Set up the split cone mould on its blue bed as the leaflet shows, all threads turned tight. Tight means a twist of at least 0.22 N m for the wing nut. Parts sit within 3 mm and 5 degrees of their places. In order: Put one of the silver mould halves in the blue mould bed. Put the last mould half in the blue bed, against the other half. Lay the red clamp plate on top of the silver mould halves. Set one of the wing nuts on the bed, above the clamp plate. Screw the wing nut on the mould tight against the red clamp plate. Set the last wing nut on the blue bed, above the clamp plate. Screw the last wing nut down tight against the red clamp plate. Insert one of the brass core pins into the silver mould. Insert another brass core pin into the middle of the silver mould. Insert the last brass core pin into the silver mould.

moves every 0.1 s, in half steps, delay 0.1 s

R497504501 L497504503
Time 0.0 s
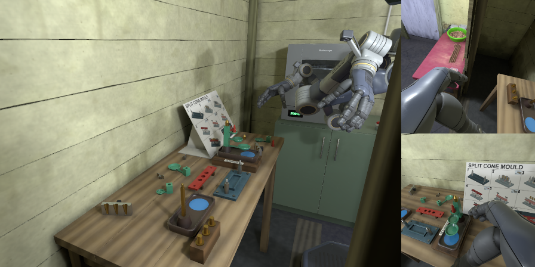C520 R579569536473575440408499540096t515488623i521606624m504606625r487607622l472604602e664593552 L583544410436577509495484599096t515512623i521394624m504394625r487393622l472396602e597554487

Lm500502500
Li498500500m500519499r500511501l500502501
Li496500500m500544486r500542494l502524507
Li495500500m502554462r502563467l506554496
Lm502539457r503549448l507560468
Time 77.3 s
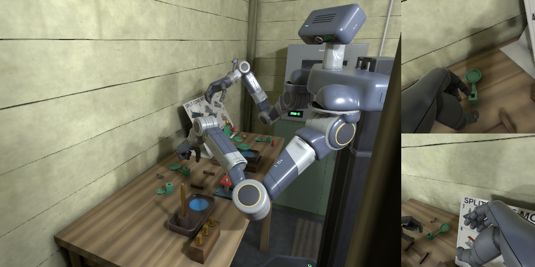C520 R513565554483571431403500524044t515517624i521576626m504577626r488577622l473579609e591595580 L485612484518593533588499453017t515476625i515431625m506456574r490459566l479461560e529599390

L449512499501462503500
L451512497500464500500
L451512497500464500500e486488524
L453514498499462502500
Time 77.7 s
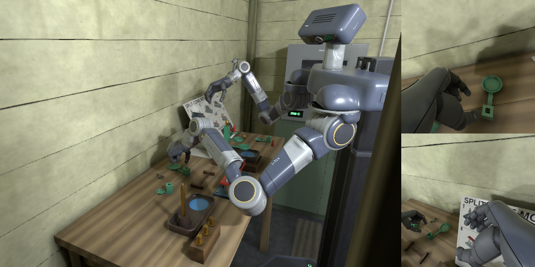C520 R513565554483571431403500524044t515517624i521576626m504577626r488577622l473579609e591595580 L473615484508593537598499480017t515476625i515431625m506456574r490459566l479461560e528599394

L455516499499462502500
L460516499500462500500
L462516498500462500500
L466518499499464502500
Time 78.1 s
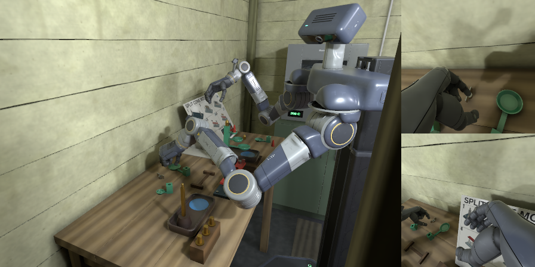C520 R513565554483571431403500524044t515517624i521576626m504577626r488577622l473579609e591595580 L462618484498593538600499508017t515476625i515431625m506456574r490459566l479461560e525597401

L470520499499464502500
L477524499499466502500e491492533
L483526500500470500500
L490524498500480500500
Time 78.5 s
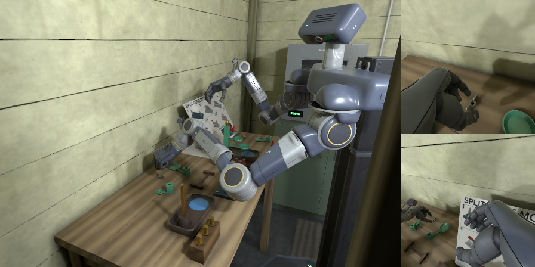C520 R513565554483571432403500524044t515517624i521576626m504577626r488577622l473579609e591595580 L454622485487593535594500534017t515476625i515431625m506456574r490459566l479461560e523596408

L494518498500488500500
hold
hold
L503502497
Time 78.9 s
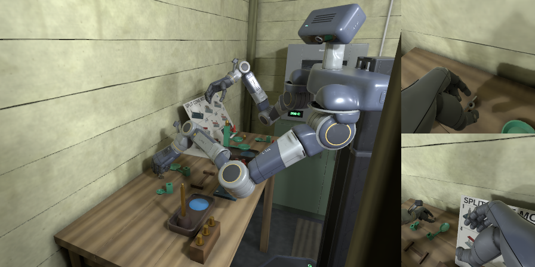C520 R514565554483571431403500524044t515517624i521576626m504577626r488577622l473579609e591595580 L452626485484593534590500544017t515476625i515431625m506456574r490459566l479461560e523596412

hold
hold
hold
L501500498
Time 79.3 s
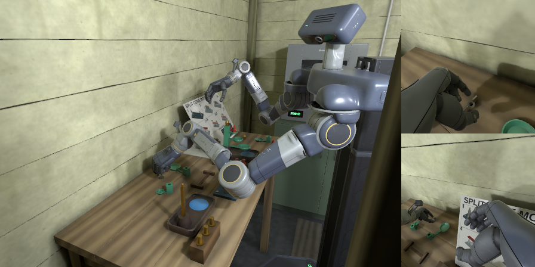C520 R514565554483571431403500524044t515517624i521576626m504577626r488577622l473579609e591595580 L453626485484593533590500544017t515476625i515431625m506456574r490459566l479461560e523596412

L502500496
L502500496
hold
hold
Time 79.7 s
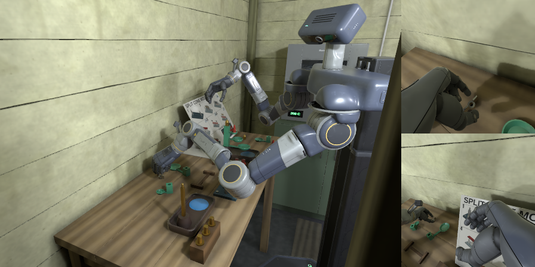C520 R514565554483571431403500524044t515517624i521576626m504577626r488577622l473579609e591595580 L453626485484593534590500544017t515476625i515431625m506456574r490459566l479461560e523596412

L500506496
L497512492
L497522492
L498528495t501496500i500504500
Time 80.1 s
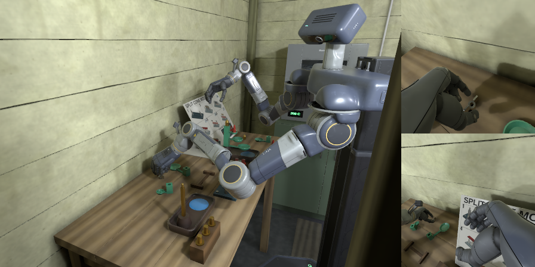C520 R514565554483571431403500524044t515517624i521576626m504577626r488577622l473579609e591595580 L452627484484593533590500544017t515476625i515431625m506456574r490459566l479461560e523597411

L500522496t500495499i500503499
L502514496501500503500t501491498i501507498m500500498r500500498l500500498
L502508496t500499500i500501500m500500501r500501500l501500500
Lt500497500i500503500m500500499r500500499l500500499
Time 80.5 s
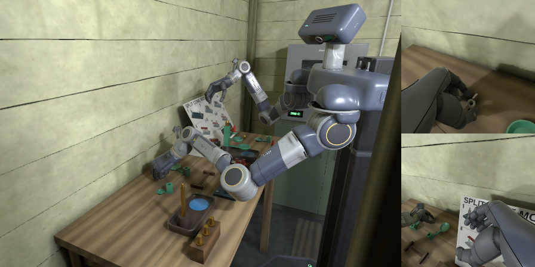C520 R514565554483571431403500524044t515517624i521576626m504577626r488577622l473579609e591595580 L452631484484593534590500544010t515470624i516435624m506456573r490459566l479461559e525599411

Lt500494499i500506499m500500497r500500497l500500498
Lt500495499i500506499l501500497
Lt500493498i501507498m500500497r500500497l501499497
Li501505499m500500497r500500497
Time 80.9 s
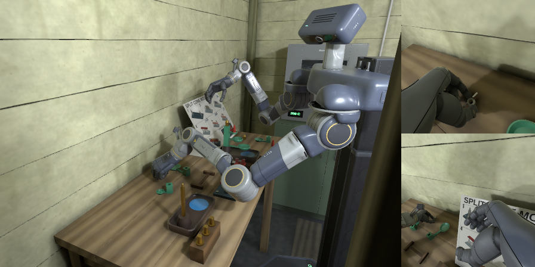C520 R514565554483571431403500524044t515517624i521576626m504577626r488577622l473579609e591595580 L452632483483593534590500544004t516467623i516439624m506457571r490460563l479461557e525599411

Li501506499m500500497l500500498
Lm500500497r500500497l500500498
Lt501493498m500500497l500500498
Li501507498m500500497r500499497l500499498
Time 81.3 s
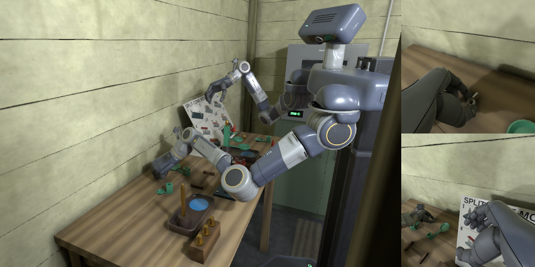C520 R514565554483571431403500524044t515517624i521576626m504577626r488577622l473579609e591595580 L452632483483593534590500544003t516466623i516440625m506456567r491460560l479460554e525599411

L501500498t500494499i500505498m500500497l500499498
L503494499t500498500i500502499m500499499r499499499l500499499
L505484498m500499501r499499500l500500501
L512470492500506500500m500500502r499499501
